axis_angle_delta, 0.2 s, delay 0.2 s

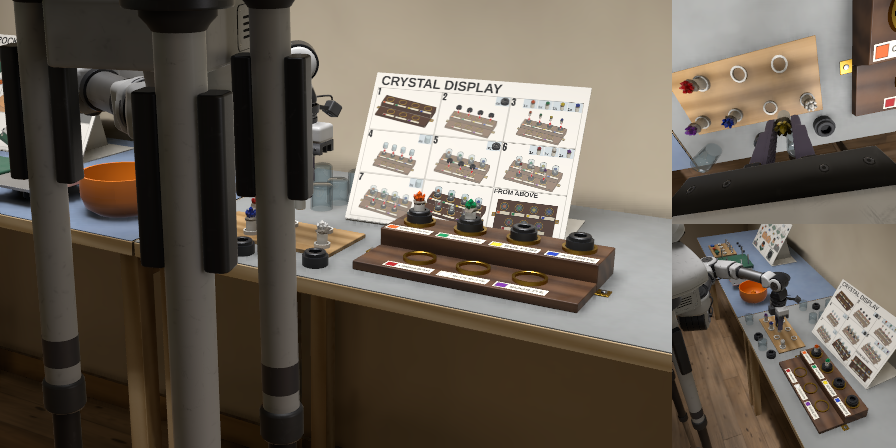R 606 -38 903, 1 0 -100, -27 -96 0, 21. Base. Camera -992 -512 1355, 93 24 -29, 25 -97 0

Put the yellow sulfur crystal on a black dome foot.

position: -1.5 -10.1 2.6; rotation: -0.17 0.96 -0.23 0.1; gripper: 1.7
base: 0.0 0.0 0.0
